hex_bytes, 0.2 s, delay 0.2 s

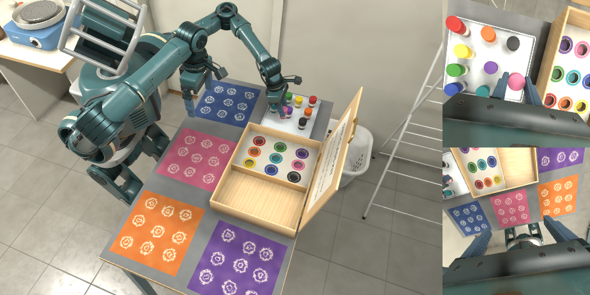R -94 687 708, 0 100 0, -39 0 -92, 110. L 205 991 939, 30 94 -13, -38 0 -92, 32. Base. Camera 1091, -4 79 61, 100 5 0

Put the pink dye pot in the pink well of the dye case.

80080080080080080000090296B7E0800800800C89800800800
